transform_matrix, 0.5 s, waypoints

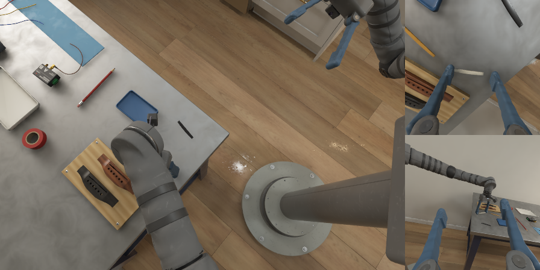R 344 -238 274, 41 91 -7, 86 -36 35, 124. L 632 91 16, 1 0 -100, -100 -5 -1, 85. Camera 475 172 735, 8 -28 -96, -96 -28 0
right matrix: -0.294 0.864 0.408 0.344 0.202 -0.361 0.910 -0.238 0.934 0.350 -0.068 0.274; gripper: 0.124
left matrix: 0.053 -0.999 0.008 0.632 -0.999 -0.053 0.001 0.091 -0.001 -0.008 -1.000 0.016; gripper: 0.085

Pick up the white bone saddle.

right matrix: -0.293 0.864 0.408 0.344 0.202 -0.361 0.910 -0.238 0.934 0.349 -0.069 0.274
left matrix: 0.053 -0.999 -0.001 0.563 -0.999 -0.053 -0.003 0.089 0.002 0.001 -1.000 0.014; gripper: 0.084
